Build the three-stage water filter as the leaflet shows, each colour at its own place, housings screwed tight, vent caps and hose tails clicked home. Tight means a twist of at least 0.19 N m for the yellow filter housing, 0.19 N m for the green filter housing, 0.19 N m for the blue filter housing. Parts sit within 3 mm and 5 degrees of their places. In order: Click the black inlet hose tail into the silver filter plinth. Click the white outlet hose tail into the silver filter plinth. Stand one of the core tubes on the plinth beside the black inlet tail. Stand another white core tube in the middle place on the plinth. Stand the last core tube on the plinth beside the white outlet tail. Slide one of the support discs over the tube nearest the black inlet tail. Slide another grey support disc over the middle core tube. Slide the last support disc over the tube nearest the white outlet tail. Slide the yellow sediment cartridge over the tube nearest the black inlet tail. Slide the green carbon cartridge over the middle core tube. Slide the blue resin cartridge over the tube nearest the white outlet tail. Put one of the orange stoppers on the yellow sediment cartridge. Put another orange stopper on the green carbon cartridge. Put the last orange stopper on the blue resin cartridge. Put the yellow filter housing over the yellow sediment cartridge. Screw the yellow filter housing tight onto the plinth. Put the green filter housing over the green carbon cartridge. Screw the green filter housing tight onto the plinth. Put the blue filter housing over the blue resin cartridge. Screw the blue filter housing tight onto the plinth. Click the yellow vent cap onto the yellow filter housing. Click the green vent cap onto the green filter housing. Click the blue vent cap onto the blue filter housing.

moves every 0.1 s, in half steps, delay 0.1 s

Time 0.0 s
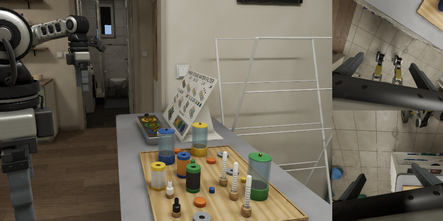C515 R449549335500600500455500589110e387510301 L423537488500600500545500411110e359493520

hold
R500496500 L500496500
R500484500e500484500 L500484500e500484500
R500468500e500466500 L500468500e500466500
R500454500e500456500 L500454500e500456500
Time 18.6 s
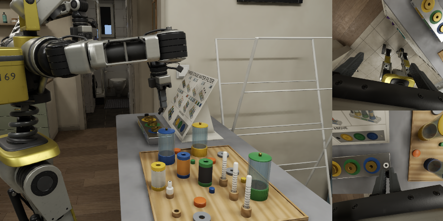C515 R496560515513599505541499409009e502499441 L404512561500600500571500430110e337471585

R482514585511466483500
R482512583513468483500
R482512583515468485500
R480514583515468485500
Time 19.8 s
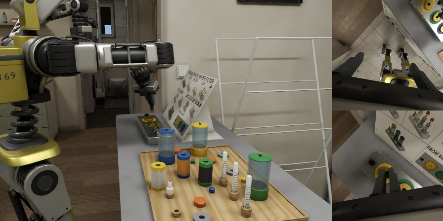C515 R480569571521584550592499462009e493507478 L404512561500600500571500430110e337471585

R471524574506492498500
R481524549e467514542
R492516524
hold
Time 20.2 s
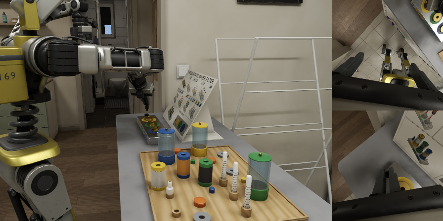C515 R473574587518581556595499470009e485512490 L404512561500600500571500430110e337471585

hold
hold
R500514500
R500530500
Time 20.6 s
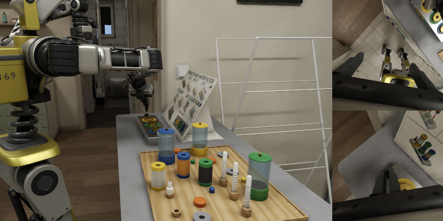C515 R473575588518581556595500470009e484513491 L404512561500600500571500430110e337471585

R500532500500498500500
R502524500
R500514500
R500504500
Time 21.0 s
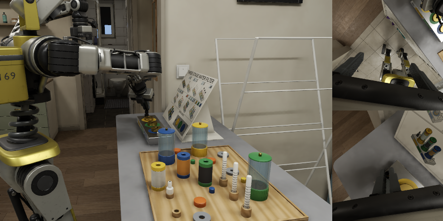C515 R473581588518581556596500471009e483516491 L404512561500600500571500430110e337471585

hold
hold
R502510502
R502516504
R504522506
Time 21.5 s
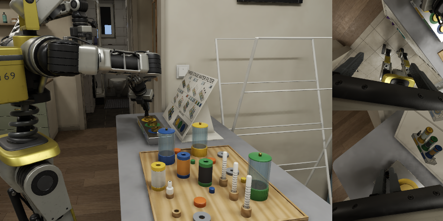C515 R473581588518581556596500470009e483516491 L404512561500600500571500430110e337471585

R503528508
R504528506
hold
hold
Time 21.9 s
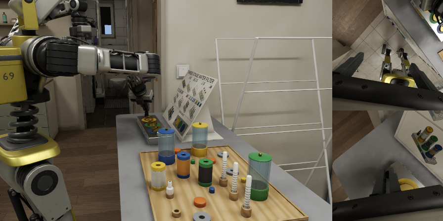C515 R473582588518580557596500470009e483517491 L403512560500600500571500430110e337471585

R504518506
R502508504
R502502502
R502498502
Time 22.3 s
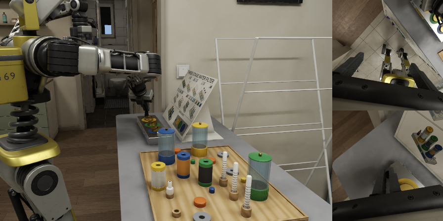C515 R473582588518581557596500471009e483517491 L404512561500600500571500430110e337471585

hold
hold
R502498502500500500513
R502500502
hold
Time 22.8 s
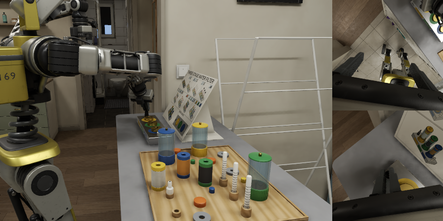C515 R473582588518581557596500471020e484517491 L404512561500600500571500430110e337471585

hold
hold
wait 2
R498480500
R500460496500502500500
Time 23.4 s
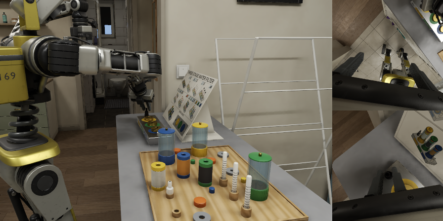C515 R473582588518581556596500471022e484517491 L404512561500600500571500430110e337471585

R515452479498510500500
R531458458498520502506
R544468439498528502500e531470462
R551480425496534502500e533472452
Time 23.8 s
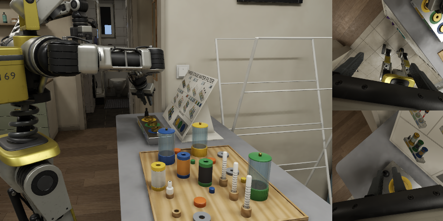C515 R477573584522581554593500463028e487511487 L404512561500600500571500430110e337471585

R552488419496536502500
R550494417496536504500
R548492417496538504500
R546492417496538502500
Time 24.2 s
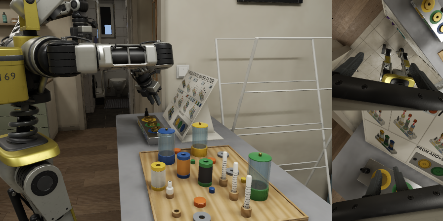C515 R488569567533583545580500441028e494507476 L404512561500600500571500430110e337471585

R544492417496536502500
R540494417496536504500e517486449
R536494416498538504500
R534494414498538504500
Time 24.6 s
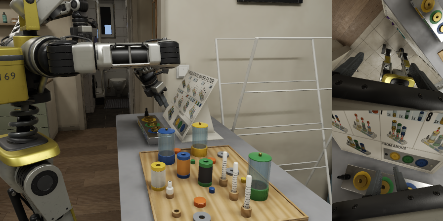C515 R497567548542585532561500421028e499505465 L404512561500600500571500430110e337471585

R532494414498536504500
R530492416498536504500
R528492414498536504500
R524492413498538504500e504490446
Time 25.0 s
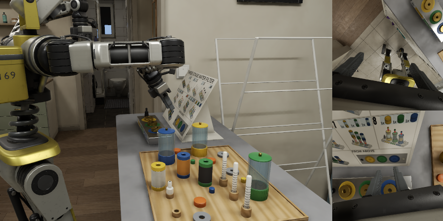C515 R504566530547586519536501407028e502504452 L404512561500600500571500430110e337471585

R522492413498538504500
R518494413498536504500
R516494413498536504500
R514494413500536504500
